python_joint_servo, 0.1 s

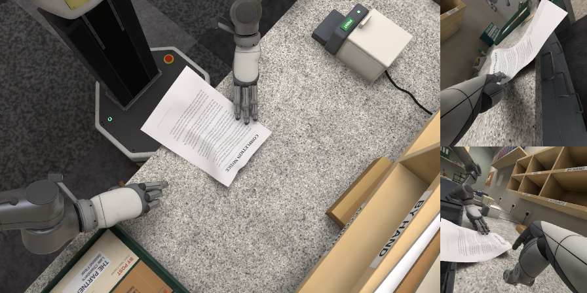R joints 28 91 -58 131 131 -10 -50, 439 -267 139, 5 43 -90, 61 70 37, 31, tips 13 18 134, 16 83 136, 6 47 80, -11 43 72. L joints 55 53 -118 124 -18 -50 80, 410 117 -14, 17 10 -98, -59 81 -2, 39, tips 30 -105 101, 29 -155 104, 4 -165 110, -19 -156 106. Torso joints 849. Camera 623 -233 953, -15 17 -97, 75 66 -1
right.servo_j([0.487, 1.587, -1.012, 2.282, 2.287, -0.175, -0.875])
right.gripper.move(0.031)
right.move_thumb(0.013, 0.018, 0.134)
right.move_index(0.016, 0.083, 0.136)
right.move_middle(0.006, 0.047, 0.080)
right.move_ring(-0.011, 0.043, 0.072)
left.servo_j([0.961, 0.917, -2.051, 2.157, -0.314, -0.878, 1.400])
left.gripper.move(0.039)
left.move_thumb(0.030, -0.105, 0.101)
left.move_index(0.029, -0.155, 0.104)
left.move_middle(0.004, -0.165, 0.110)
left.move_ring(-0.019, -0.156, 0.106)
torso.move(0.849)

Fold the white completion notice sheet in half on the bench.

right.servo_j([0.143, 1.576, -0.703, 2.316, 2.462, -0.118, -1.005])
right.gripper.move(0.028)
right.move_thumb(0.013, 0.020, 0.134)
right.move_index(0.016, 0.080, 0.136)
right.move_ring(-0.011, 0.043, 0.071)
left.servo_j([0.966, 0.913, -2.056, 2.156, -0.302, -0.882, 1.395])
left.gripper.move(0.040)
left.move_thumb(0.030, -0.103, 0.104)
left.move_middle(0.005, -0.164, 0.112)
